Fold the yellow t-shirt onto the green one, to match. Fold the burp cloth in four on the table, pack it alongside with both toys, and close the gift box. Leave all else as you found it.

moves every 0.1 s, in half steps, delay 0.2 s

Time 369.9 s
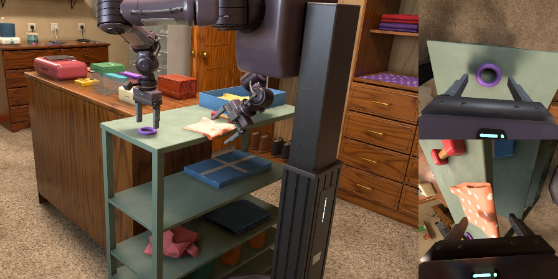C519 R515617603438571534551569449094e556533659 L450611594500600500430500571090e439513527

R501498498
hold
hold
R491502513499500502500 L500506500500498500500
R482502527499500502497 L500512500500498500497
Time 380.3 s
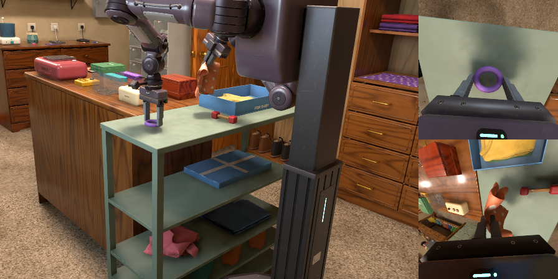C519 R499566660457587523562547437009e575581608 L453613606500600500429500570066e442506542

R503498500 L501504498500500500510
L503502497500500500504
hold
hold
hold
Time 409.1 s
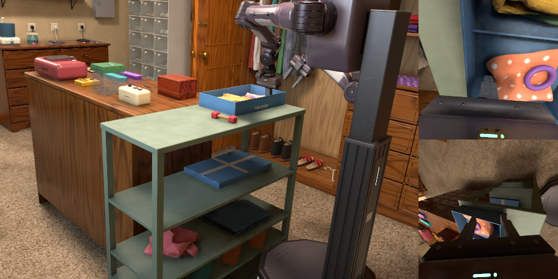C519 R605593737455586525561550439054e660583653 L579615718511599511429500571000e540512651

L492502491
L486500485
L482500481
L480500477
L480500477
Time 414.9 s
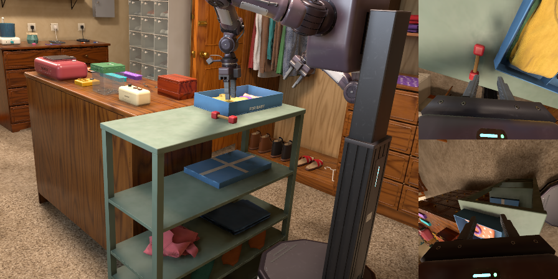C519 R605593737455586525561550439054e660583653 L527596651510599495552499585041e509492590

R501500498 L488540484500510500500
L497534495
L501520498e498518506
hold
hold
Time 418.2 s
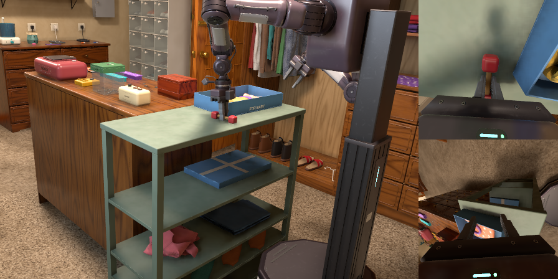C519 R605593737455586525561550439054e660583653 L521617645508599493564500577011e507506589

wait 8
L503480500
L504460501
L504440501
L505428504
L505424507
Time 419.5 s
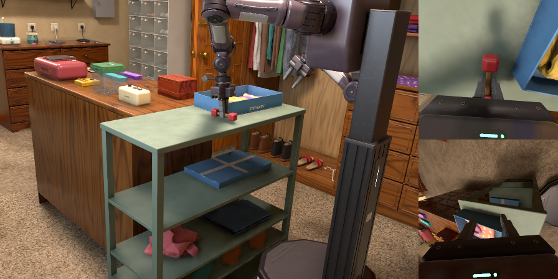C519 R605593737455586525561550439054e660583653 L521613645508599493564500577011e507504587

L506430508500498500500
L512448516500492500500
L517466523500484500500
L521484531500478500500e501490530
L524494537500474500500
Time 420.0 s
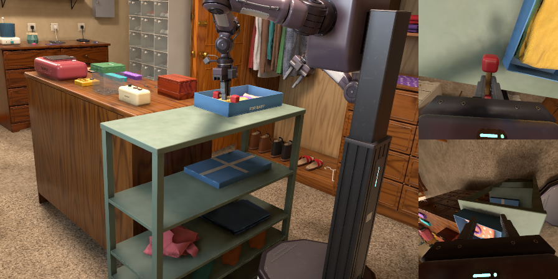C519 R605593737455586525561550439054e660583653 L523595647508599494562500578011e508497584

L525498538500472500500
L525498538500472500500
L527498536500474500500
L525498535500474500500
L524498537500472500500
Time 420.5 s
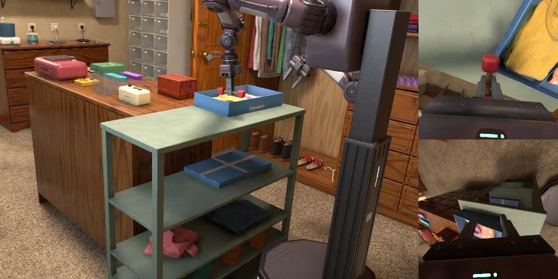C519 R605593737455586525561550439054e660583653 L529593657509599496541500591011e509497593

L524498537500472500500
L525496538500474500500
L525498535502474501500
L525498535502474501500
L524498537501474498500e510504538
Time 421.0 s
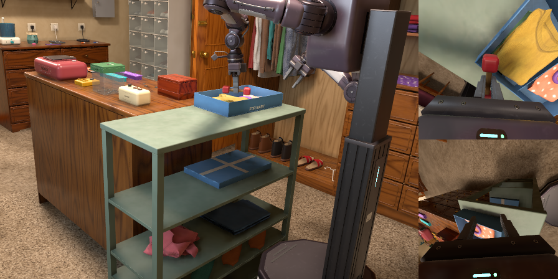C519 R605593737455586525561550439054e660583653 L535593667510599498516501599011e509499602

L524496537501474498500e509500535
L524496537500472500500
L524498537500472500500
L522498535500474500500
L524498534502474501500
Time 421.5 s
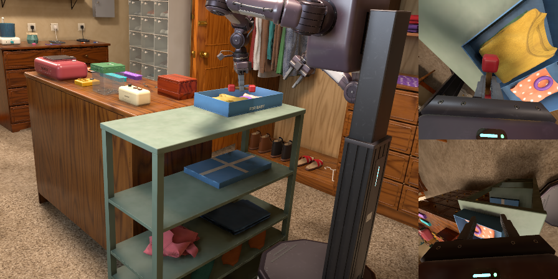C519 R605593737455586525561550439054e660583653 L541592678511599501490500600011e511500611

L524498534502474501500
L525498535500474500500
L524498537500472500500e518494537
L524498537500472500500e523486541
L522496535500474500500e521492537
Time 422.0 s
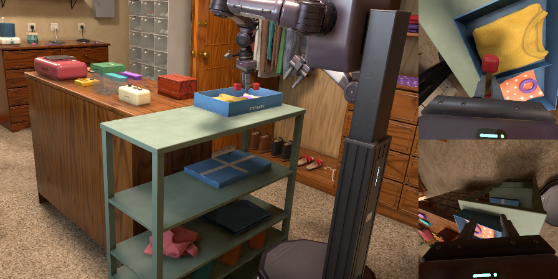C519 R605593737455586525561550439054e660583653 L548592688510599504465500594011e515502620

L522496535500474500500
L524498534500474500500
L522498535502474501500
L522498535502474501500
L522498535501472498500
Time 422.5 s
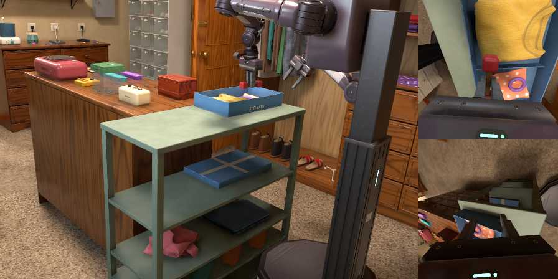C519 R605593737455586525561550439054e661583653 L554592698509599506442501581011e520501630

L524498537501474498500
L527502545500482500500
L529508552502490501500
L531516553502496501500
L527524548
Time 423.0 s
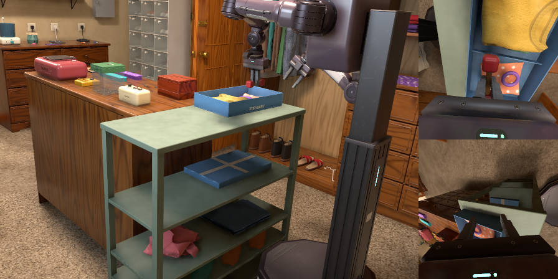C519 R605593737455586525561550439054e661583653 L560592710507599508425500566011e527504639

L519526530
L508524509
L501514498
hold
hold
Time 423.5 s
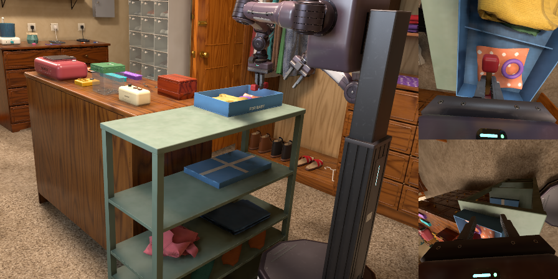C519 R605593737455586525561550439054e661583653 L566599721506599508423500564011e537508648

hold
hold
hold
L498498496
L497498495
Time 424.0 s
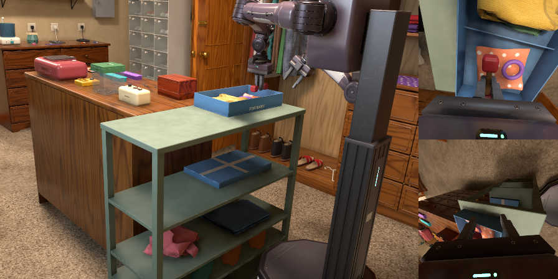C519 R605593737455586525561550439054e661583653 L566599721506599508423500564011e537509648

hold
hold
hold
L498506496
L495516493e502502501
Re497500503 L495526493
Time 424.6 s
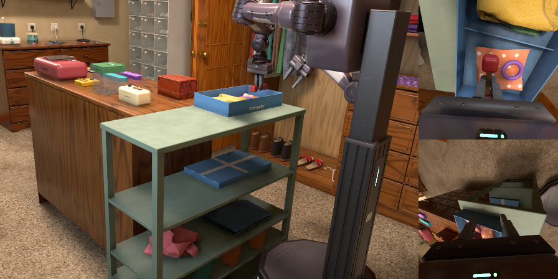C519 R605593737455586525561550439054e661583653 L566599720506599508423500564011e537509648

L498532496
L501534496
L501530498
L501526498
L501522496
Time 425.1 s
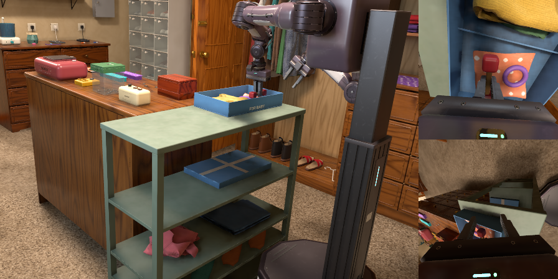C519 R605593737455586525561550439054e660583653 L565608720506599508423500564011e537512648

L501516496
L500510497
L500506497
L500504497500500500510
L500500497500500500503
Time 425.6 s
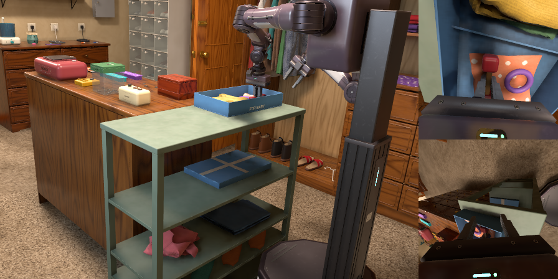C519 R605593737455586525561550439054e660583653 L565613720506599508423500564011e538516649

L500498497500500500513
hold
hold
hold
hold
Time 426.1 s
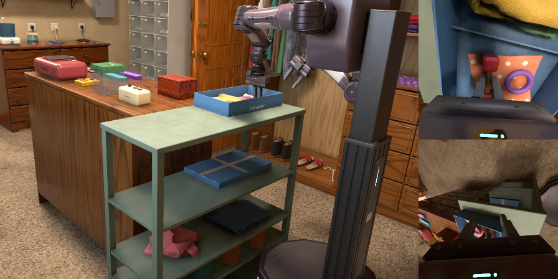C519 R605593737455586525561550439054e660583653 L565613720507599508423500564015e538516649

hold
L501498496500500500506
hold
L500496497
L500490497
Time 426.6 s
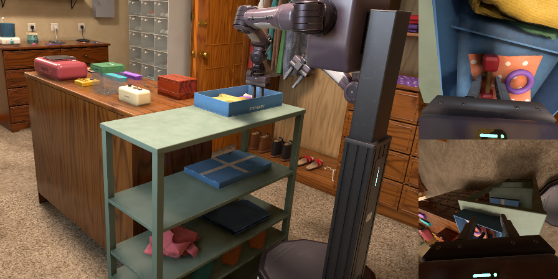C519 R605593737455586525561550439054e660583653 L565613720506599508423500564030e538516649

L500484497
L500472497
L501460496500500500503
L501448496e494468500
L501440496
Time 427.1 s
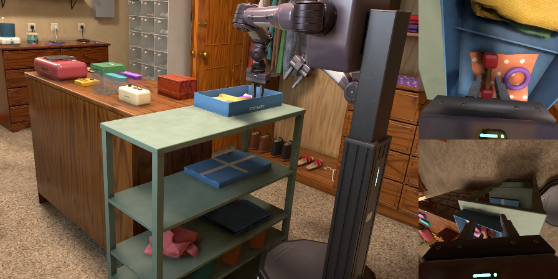C519 R605593737455586525561550439054e660583653 L565609720506599508423500564030e538514649

L498436490
L498438485
L496450478e485464484
L494462473e486460483
L496480480e492472488
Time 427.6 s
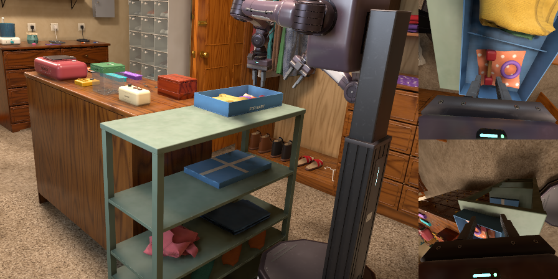C519 R605593737455586525561550439054e660583653 L565593718506599508423500564033e535505646

Le500490497
hold
hold
R500498497502500501489 L489500482503500503497
R501498496502500501478 L476500461508502507494
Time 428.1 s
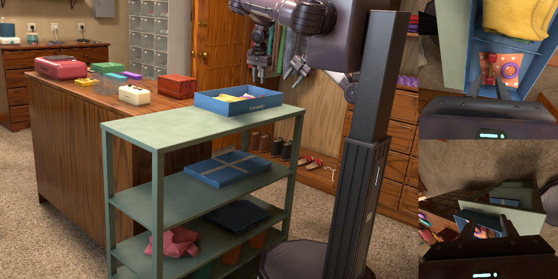C519 R605593737455586525561550439054e661584654 L564589715507599508423500564033e533499644

L461500442509502511500
R498498496501500498474 L451502431512502513491
R500498497 L450502427514502515500
R501498498500500500489 L450502427512502513497
L451504428512502513500e459492422
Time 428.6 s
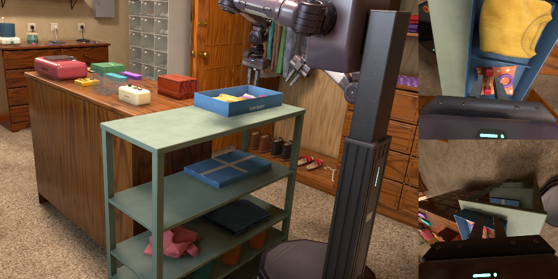C519 R605593737455586525561550439021e661584653 L554590702498599516425488565024e523498632

R501500498500500500489 L451504428512502513497e468490424
L451502428511502515500
L451502425511502515496
L451502428514502515500
L451502428514502515497
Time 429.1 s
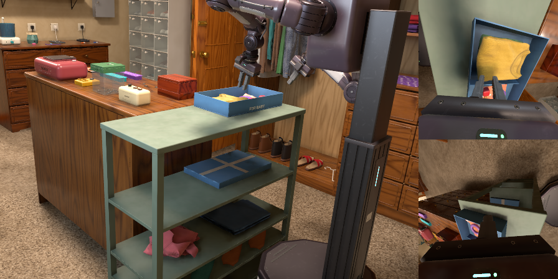C519 R605593737455586525561550439000e660583652 L540591683485595528429470564014e512496610

L451502428512502513500
L451502428512502513500e503516381
L453500430511502515500e518522370
L453500430512502516496e534546354
L453502430514502515500e557558340
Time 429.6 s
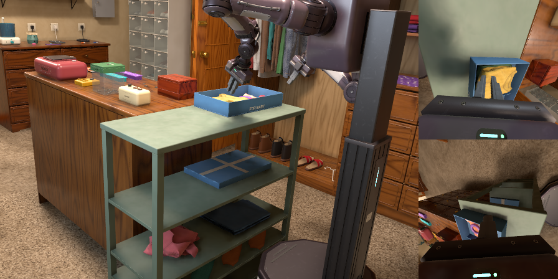C519 R605593737455586525561550439000e660583653 L526592663474588540435453560011e509500579

L452500427512502513495e583550344
L450500427514502515500
L453500430512502516500
L465498446508502512500
L476498466506502508500
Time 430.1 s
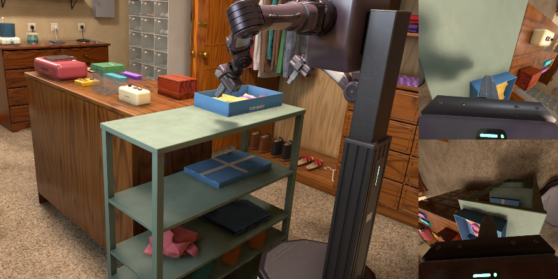C519 R605593737455586525561550439000e660583653 L512592643464578551443438554000e527512538

L489500485
hold
hold
L503498500
hold
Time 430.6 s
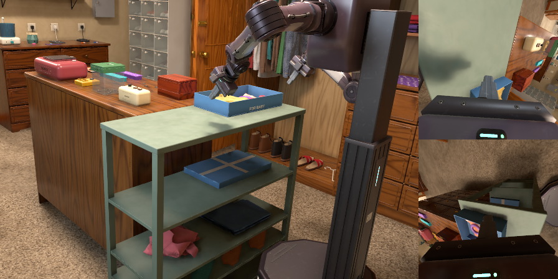C519 R605593737455586525561550439000e660583653 L507592637461574555447433553000e540513527

hold
R504500501 L504500501
R506500502 L506500502
hold
L504498501
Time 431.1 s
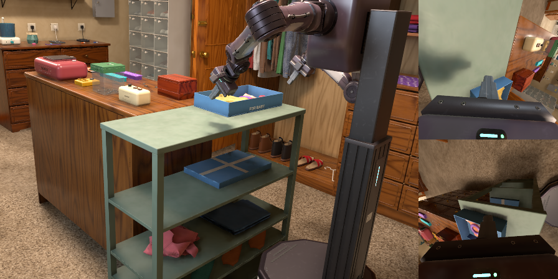C519 R605593737455586525561550439000e660583653 L508592637461574555447433552000e540512527

hold
hold
Re506504511
Re514506520
Re518506529
hold
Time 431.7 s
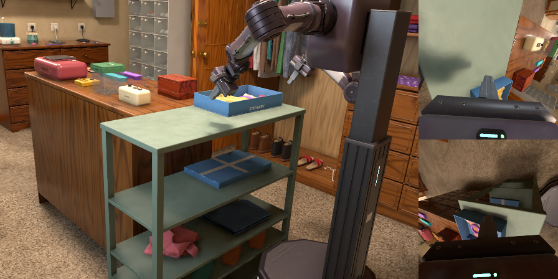C519 R605593737455586525561550439000e660583653 L508592637461574555447433552000e539513527

hold
hold
B499500500
B491500500
B477500500
B462500500
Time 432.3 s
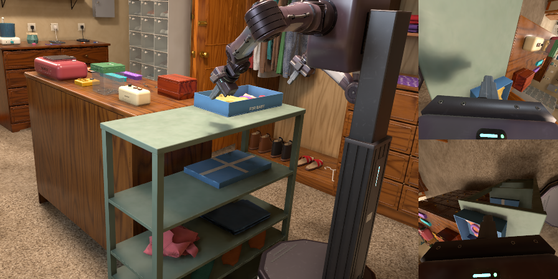C519 R605593737455586525561550439000e663584657 L508592637461574555447433552000e539513527

R512494492 B450500500
B444500499
B443500499
B447500500
B455500500
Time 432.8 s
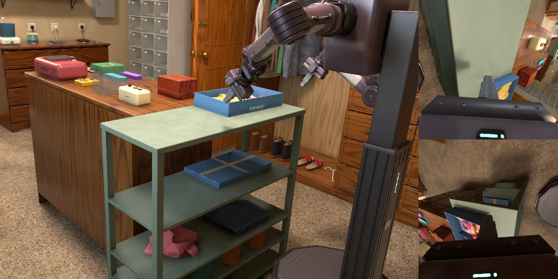C519 R621593721455586525561550439000e679584641 L524592621461574555447433552000e556513511

B468500500
B482500500
hold
L496502507
hold
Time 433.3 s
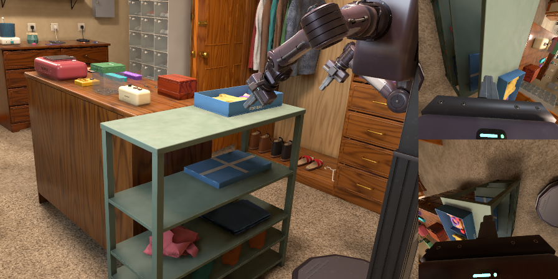C519 R637592706455585526561551439000e693584626 L540592606460574555448433552000e570513497

hold
hold
hold
hold
hold
